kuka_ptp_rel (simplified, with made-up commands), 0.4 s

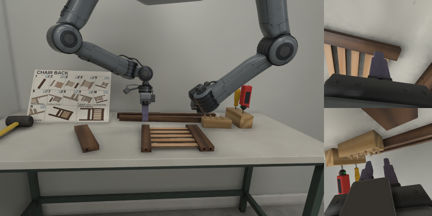R joints 24 22 -119 85 79 -49 -136, 332 -91 99, 84 4 -55, -6 100 -2, 28. L joints -33 15 -18 110 -37 -75 0, 144 145 72, -11 -7 -99, 85 51 -13, 0. Torso joints 654. Base. Camera -615 -281 349, 88 40 -25, 42 -91 4

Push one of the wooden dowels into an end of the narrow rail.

R: PTP_REL {A1 -5.03, A2 -2.22, A3 6.24, A4 -6.44, A5 2.30, A6 7.69, A7 -0.73}
L: PTP_REL {A1 2.12, A2 -1.79, A3 3.83, A4 -1.72, A5 -10.83, A6 -0.21, A7 -7.92}
